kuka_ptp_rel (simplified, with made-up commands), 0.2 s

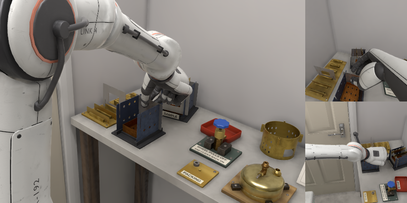R joints -20 3 113 19 21 7, 621 296 94, 4 50 -87, 100 -3 3, 15, tips 21 48 176, 34 84 178, 9 84 178, -14 57 88, -31 56 79. Torso joints 270. Base. Camera -27 -287 523, 67 59 -45, 68 -73 5

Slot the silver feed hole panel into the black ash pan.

PTP_REL {A1 -0.24, A2 -1.21, A3 -2.38, A4 -5.01, A5 3.78, A6 3.43}
GRIP(31.0)
SET_thumb({thumb_x -0.4, thumb_y -3.9, thumb_z 0.0})
SET_index({index_x -0.6, index_y 5.1, index_z -0.7})
SET_middle({middle_x 0.0, middle_y 5.4, middle_z -0.1})
SET_ring({ring_x 0.1, ring_y -0.3, ring_z 2.5})
SET_little({little_x 0.2, little_y 0.5, little_z 1.7})
